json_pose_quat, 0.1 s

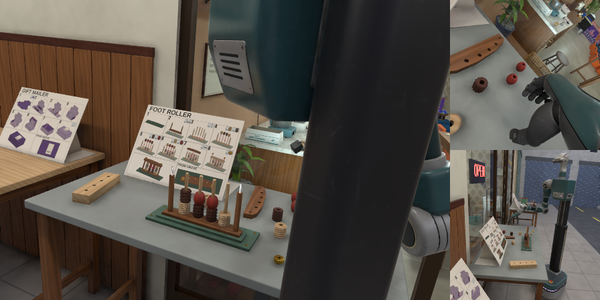R 387 -348 117, 1 -1 -100, 89 -46 2, 62, tips 15 8 124, 21 85 125, 4 85 125, -13 86 122, -28 88 109. Base. Camera -362 271 504, 88 -38 -28, -36 -93 9
{"arm": {"position": [0.387, -0.348, 0.117], "rotation": [0.009, 0.853, 0.522, 0.001], "gripper": 0.062, "thumb": [0.015, 0.008, 0.124], "index": [0.021, 0.085, 0.125], "middle": [0.004, 0.085, 0.125], "ring": [-0.013, 0.086, 0.122], "little": [-0.028, 0.088, 0.109]}, "base": [0.000, 0.000, 0.000]}

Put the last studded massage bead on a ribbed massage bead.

{"arm": {"position": [0.434, -0.309, 0.093], "rotation": [0.004, 0.862, 0.507, 0.003], "thumb": [0.015, 0.009, 0.124]}}
